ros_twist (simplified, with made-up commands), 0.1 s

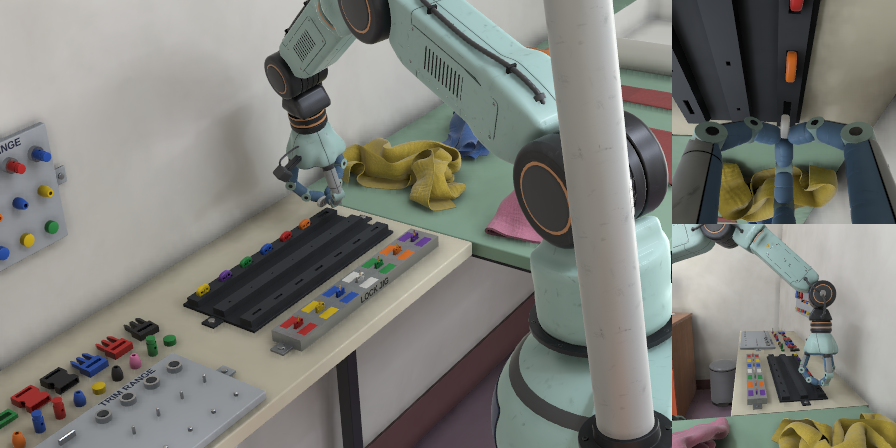R 464 -467 39, -5 -20 -98, 72 -69 10, 5, tips 0 -12 132, 10 7 133, -6 3 132. Base. Camera -176 1067 855, 34 -82 -46, -94 -34 -7

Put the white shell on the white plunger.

twist: {linear: {x: -0.070, y: 0.107, z: 0.032}, angular: {x: 0.00, y: 0.00, z: 0.00}}
gripper: {position: 0.003}
thumb: {thumb_x: 0.000, thumb_y: 0.000, thumb_z: 0.000}
index: {index_x: 0.000, index_y: 0.000, index_z: 0.000}
middle: {middle_x: 0.000, middle_y: 0.000, middle_z: 0.000}
cmd_vel: {linear: {x: 0.000, y: 0.000}, angular: {z: 0.00}}
